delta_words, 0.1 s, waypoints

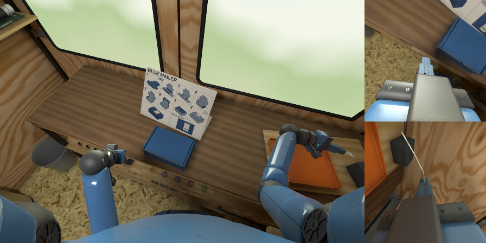R 678 658 295, 94 13 -32, 25 -89 38, 0. L -266 678 290, 0 86 50, 100 0 -1, 0. Base. Head 0 56. Camera 860, 0 83 56, 100 0 0

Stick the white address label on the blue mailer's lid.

R left 55 down 2 away 10 ccw 2 close 1 L right 0 B500500500 E502500
